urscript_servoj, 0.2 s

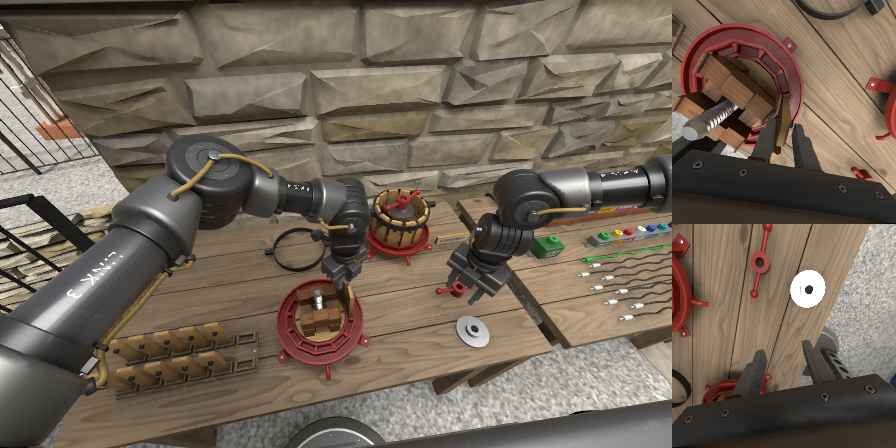R joints 101 53 -124 125 -65 -8 -145, 400 -350 211, -1 1 -100, -83 -56 0, 50. L joints 92 -16 -120 74 -61 10 35, 486 -72 169, 0 0 -100, 55 -83 0, 24. Torso joints 879. Base. Camera 130 -10 775, 68 -8 -73, -12 -99 0
servoj([1.7692, 0.9197, -2.1652, 2.1834, -1.1377, -0.1368, -2.5359]) # right
rq_move(140) # right
servoj([1.5985, -0.2730, -2.0894, 1.2836, -1.0725, 0.1659, 0.6093]) # left
rq_move(200) # left
set_torso([0.879])
set_base([0.000, 0.000, 0.0000])

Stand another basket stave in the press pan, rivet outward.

servoj([1.7694, 0.9194, -2.1652, 2.1848, -1.1380, -0.1376, -2.5344]) # right
servoj([1.6443, -0.2522, -2.0573, 1.3360, -1.0955, 0.1795, 0.6141]) # left
set_base([0.000, 0.000, -0.0001])
